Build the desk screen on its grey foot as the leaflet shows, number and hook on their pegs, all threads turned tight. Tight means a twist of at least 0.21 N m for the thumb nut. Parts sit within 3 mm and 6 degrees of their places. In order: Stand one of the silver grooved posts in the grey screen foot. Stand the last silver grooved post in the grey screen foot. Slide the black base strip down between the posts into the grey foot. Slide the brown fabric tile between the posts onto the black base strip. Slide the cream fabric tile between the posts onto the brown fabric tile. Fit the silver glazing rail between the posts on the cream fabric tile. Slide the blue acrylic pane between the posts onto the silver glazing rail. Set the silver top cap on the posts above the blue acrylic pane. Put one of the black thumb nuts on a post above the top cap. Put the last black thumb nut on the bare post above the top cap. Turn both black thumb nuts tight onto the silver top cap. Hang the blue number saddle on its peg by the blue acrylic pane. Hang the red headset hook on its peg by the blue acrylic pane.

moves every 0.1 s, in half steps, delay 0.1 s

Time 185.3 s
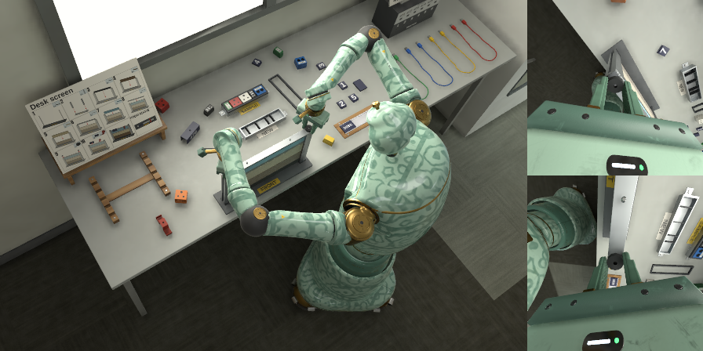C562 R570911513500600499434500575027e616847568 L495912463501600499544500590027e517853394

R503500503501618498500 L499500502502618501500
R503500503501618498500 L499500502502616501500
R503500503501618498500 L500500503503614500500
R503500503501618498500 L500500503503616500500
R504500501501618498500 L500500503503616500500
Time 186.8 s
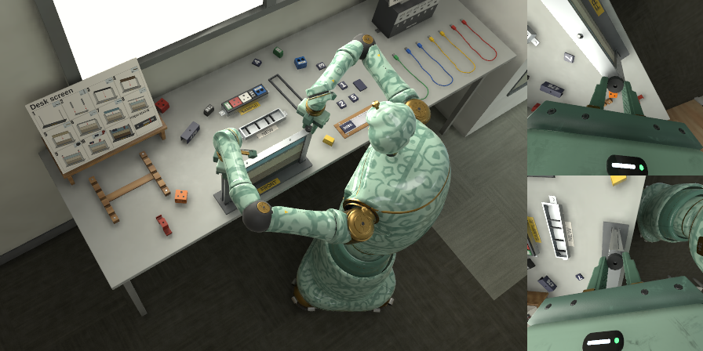C562 R570911514500600500567500426027e614861570 L494912463500600500458500409027e519847395

R500500500500526500500
hold
L503500500503500500500
hold
hold
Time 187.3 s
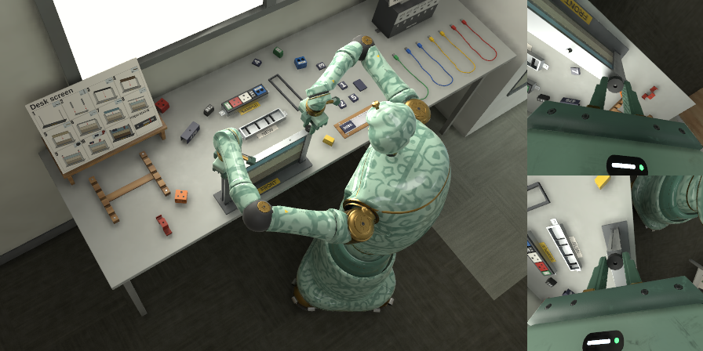C562 R570911514500600500558500418027e614861570 L494912463499600500447500415027e519847395

R500500500498454499511 L502500501501452498511
R500500500498408499500 L502500501501406498500
R500500500500386500500 L502500501501386498500
R501498498500384500500 L503498500501384498500
R501498498500384500500 L501498498500384500500e500502500
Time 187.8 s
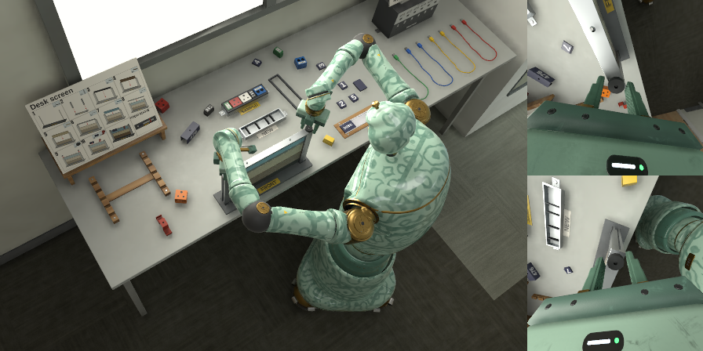C562 R570912514500600500598500478038e614857570 L495912463500600500519500402038e518848395

R500498500500384500500 L500498500500384500500
R502500501500382500500 L500500500500384500500
R502498501500384500500 L500500500500384500500
R501498498500386500500 L501498498500384500500
R501498498500384500500 L501498498500384500500
